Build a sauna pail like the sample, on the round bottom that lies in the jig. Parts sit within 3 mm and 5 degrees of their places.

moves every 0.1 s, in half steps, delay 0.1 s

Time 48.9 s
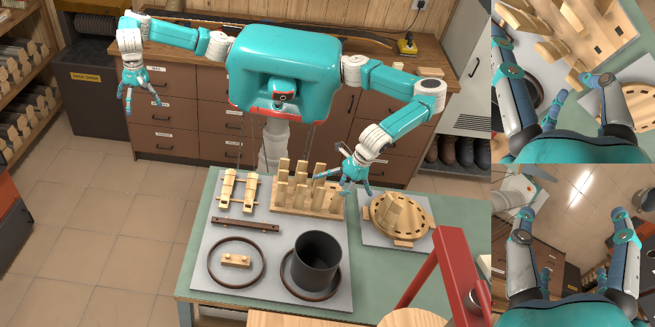C543 R422694526500600500403500526126t500427623i572500623m500572623r428500623e410660595 L589729467478598503514500599026t500519623i596500608m500480623r408500612e655669513

L501510504t500496501m500503501
Li501500499m500501502
L501498502t500496501m500503501
Lt500496500m500505500
Lt500494497i502500498m500508496r496500497
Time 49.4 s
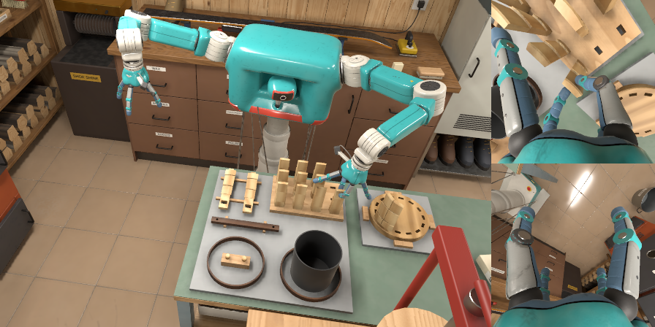C543 R422694526500600500403500526126t500427623i572500623m500572623r428500623e410660595 L589732467478598504514500599014t500513624i594500611m500486623r408500612e655671513

Lt500486492i499500501m500520489r498500499
Li496500503m500518489r503500502
L501494502t500484490i495500504m500522486r506500504
L500484500t500477483i495500504m500531475r505500504
L500470500499498503500t500475481i495500504m500534471r502500502
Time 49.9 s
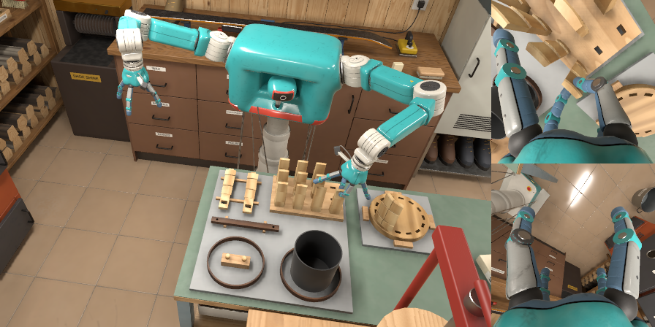C543 R422694526500600500403500525126t500427623i572500623m500572623r428500623e410660595 L589732467478598504514500599006t500509622i591500613m500490622r411500615e655671513

L504456499499488503500i495500504m500534470r501500501
L512446491500474500500
L532448471500448500500
L549454449500422500500r501500501e508472514
L554462445500410500500
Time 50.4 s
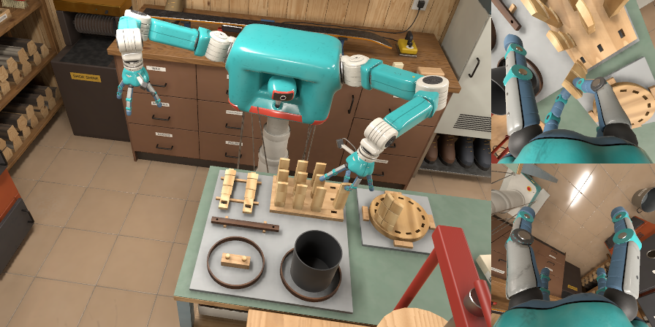C543 R422694526500600500403500525126t500427623i572500623m500572623r428500623e410660595 L592721463477597498492500600005t500508622i585500617m500490622r414500617e657667515

L549464449500408500500
L545468455500406500500
L541468457500406500500
L539470457500406500500
L540470459500406500500
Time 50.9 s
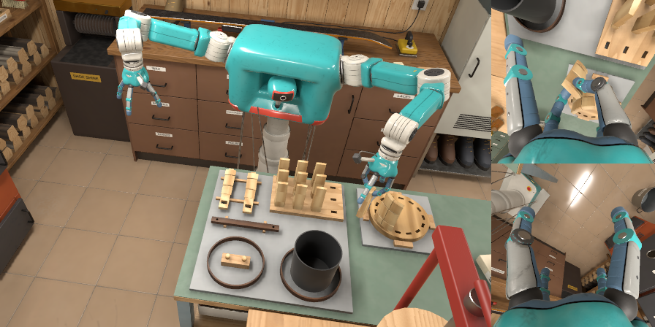C543 R422694526500600500403500525126t500427623i572500623m500572623r428500623e410660595 L605712448487597482419500559005t500508622i585500618m500490622r415500618e656661517

L543470462500406500500e471478492
L547470467500406500500
L552466474499406498500
L559468480499406498500
L565468486500408500500
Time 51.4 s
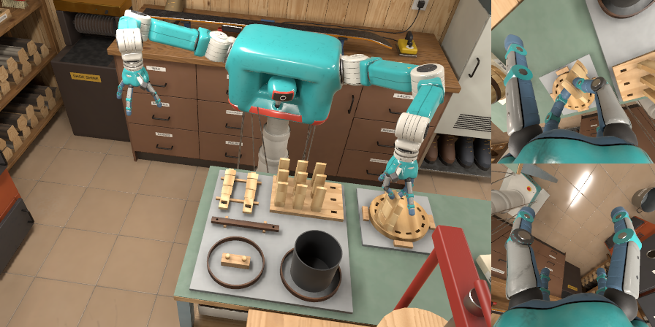C543 R422694526500600500403500525126t500427623i572500623m500572623r428500623e410660595 L618705438506597479404500474005t500508622i585500618m500490622r415500618e649657514

L571474495500408500500
L568506510500408500500
L562542528499416498500
L540572538499448498500
L516584543
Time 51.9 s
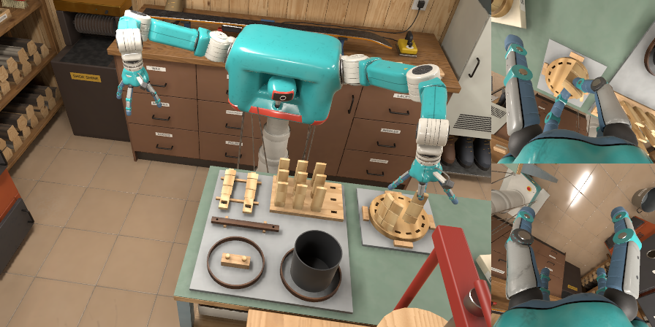C543 R422694526500600500403500525126t500427623i572500623m500572623r428500623e410660595 L636705439521597491456501410005t500508622i585500618m500490622r415500618e647658513

L503570537
L503544525e521504511
L501522513
hold
hold
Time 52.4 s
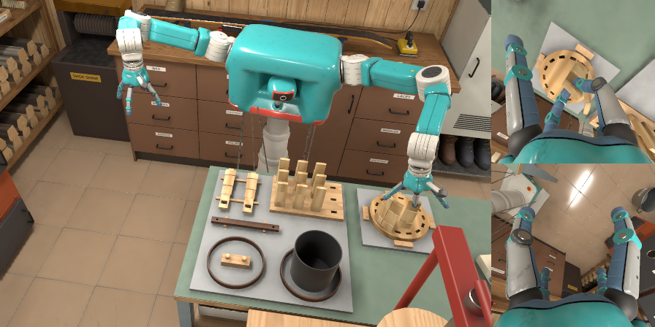C543 R422694526500600500403500526126t500427623i572500623m500572623r428500623e410660595 L639721446521597492463501407005t500508622i585500618m500490622r415500618e656660517

hold
L501496502500498500500
hold
hold
L501498502
L499502503
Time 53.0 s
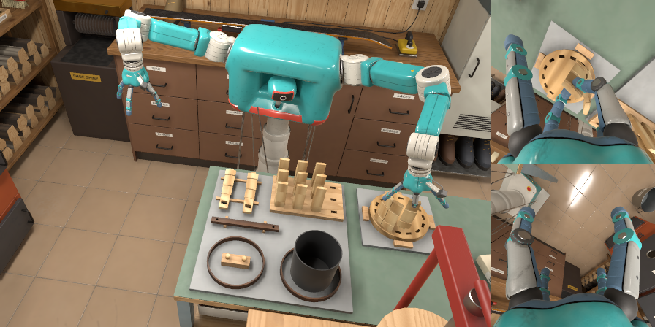C543 R422694526500600500403500525126t500427623i572500623m500572623r428500623e410660595 L639721446521597492464501407005t500508622i585500618m500490622r415500618e656660517

L499506503
L497508503500498500500
L497508503
L497508503500498500500
L499508503
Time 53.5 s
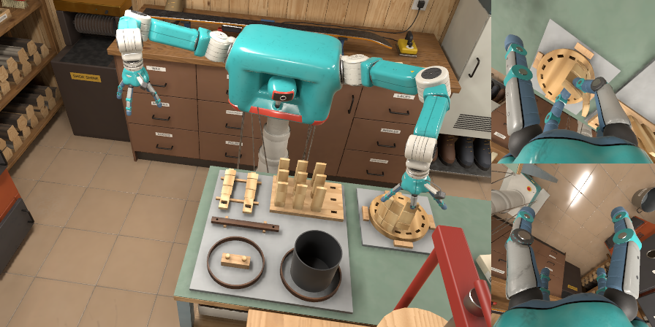C543 R422694526500600500403500525126t500427623i572500623m500572623r428500623e410660595 L638723447522597493465501406005t500508622i585500618m500490622r415500618e656661517

L499508503498498501500
L499508503
L499508503500498500500
L499508503
L501508502
